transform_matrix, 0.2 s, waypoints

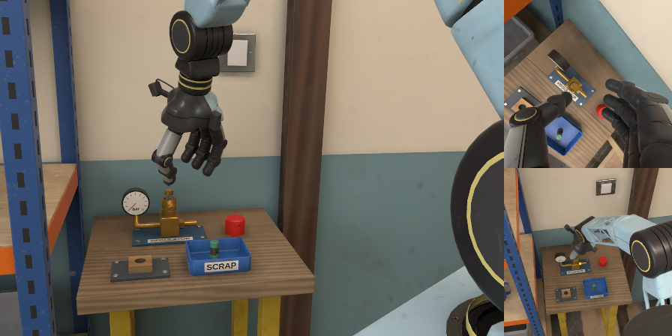R 781 -148 151, 36 -11 -93, 21 -96 19, 56, tips 0 -41 176, 30 39 178, 0 38 178, -30 39 178. Camera -7 376 398, 72 -65 -25, -66 -75 3
matrix: 0.910 0.211 0.358 0.781 0.264 -0.958 -0.107 -0.148 0.320 0.192 -0.928 0.151; gripper: 0.056; thumb: 0.000 -0.041 0.176; index: 0.030 0.039 0.178; middle: 0.000 0.038 0.178; ring: -0.030 0.039 0.178

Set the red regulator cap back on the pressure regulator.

matrix: 0.817 0.498 0.289 0.772 0.540 -0.837 -0.085 -0.167 0.200 0.226 -0.953 0.145; thumb: 0.000 -0.040 0.176; index: 0.030 0.038 0.178; ring: -0.030 0.038 0.178
